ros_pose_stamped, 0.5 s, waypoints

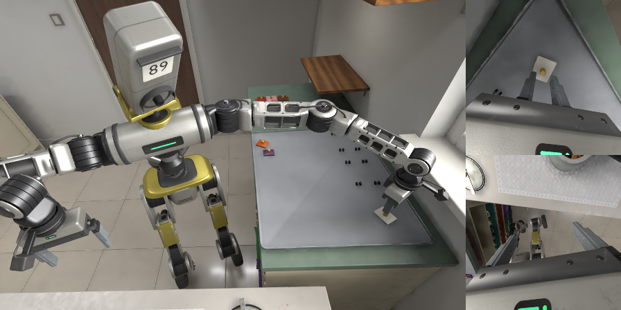R 319 -245 243, 0 0 -100, 0 -100 0, 110. L 421 637 60, -1 0 -100, 25 -97 0, 29. Base. Camera 697 48 753, -71 20 -67, 34 94 -8
right_pose: {position: {x: 0.3194, y: -0.2446, z: 0.2427}, orientation: {x: -1.000, y: 0.000, z: 0.000, w: 0.000}}
right_gripper: {position: 0.1100}
left_pose: {position: {x: 0.4209, y: 0.6372, z: 0.0601}, orientation: {x: -0.992, y: -0.125, z: 0.003, w: 0.000}}
left_gripper: {position: 0.0291}
base: {forward: 0.0000, left: 0.0000, turn_left: 0.000}

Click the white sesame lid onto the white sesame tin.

right_pose: {position: {x: 0.3191, y: -0.2451, z: 0.2428}, orientation: {x: -1.000, y: 0.000, z: 0.000, w: 0.000}}
left_pose: {position: {x: 0.4188, y: 0.6385, z: 0.0266}, orientation: {x: -0.993, y: -0.121, z: 0.000, w: 0.003}}
base: {forward: -0.0001, left: 0.0000, turn_left: 0.000}
